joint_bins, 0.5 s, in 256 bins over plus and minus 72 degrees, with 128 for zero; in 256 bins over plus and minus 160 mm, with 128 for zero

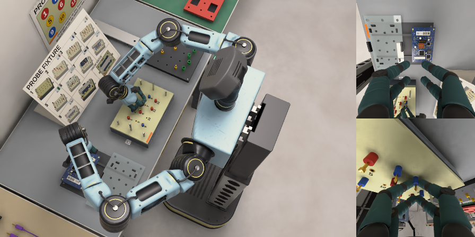R joints 88 1 -111 70 -70 96 -63, 392 -25 68, -38 -32 -87, 63 -77 0, 6, tips 18 -10 130, 19 12 131, -19 6 130, -19 -5 130. L joints 117 63 -118 106 -80 83 38, 460 300 179, 0 0 -100, 100 -2 0, 22, tips 19 19 131, 19 -19 131, -19 -19 131, -19 19 131. Torso joints 769. Base. Camera 11 568 1672, 12 -34 -93, -91 -42 4

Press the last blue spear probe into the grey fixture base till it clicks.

130 129 129 131 129 129 130 48 128 121 129 128 133 128 128 138 129 128 118 129 128 129 128 129 128 128 129 50 128 128 128 128 128 128 128 128 128 128 128 128 128 128 128 128
